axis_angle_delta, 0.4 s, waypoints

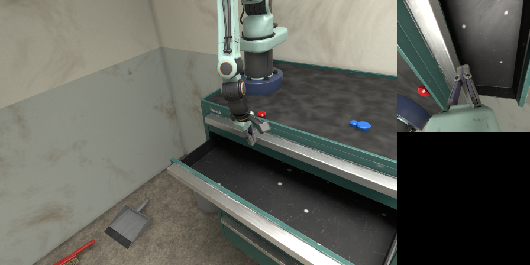R 149 -261 925, 0 33 -95, 1 -95 -33, 0. Camera 508 -749 1375, -64 53 -55, 70 70 -15

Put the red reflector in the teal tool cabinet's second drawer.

position: -0.4 -0.8 6.3; rotation: -0.28 -0.14 0.95 19.4
